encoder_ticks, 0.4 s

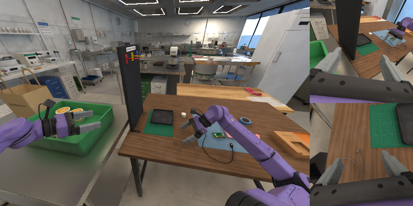R joints -34 65 -131 115 79 97 -81, 425 -396 870, 35 58 -74, 86 -51 1, 94. L joints 133 37 44 94 38 -41 95, 580 22 1035, 23 -93 -28, -97 -24 -2, 94. Torso joints 604. Head -29 32. Camera 129 -43 1343, 75 -41 -52, -48 -88 0
1657,2792,552,3351,2950,3152,1130,94,3563,2465,2554,3123,2483,1582,3124,94,604,1723,2407

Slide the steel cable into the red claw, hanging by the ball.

1650,2806,538,3348,2957,3139,1141,94,3563,2465,2554,3122,2483,1581,3124,94,604,1721,2408
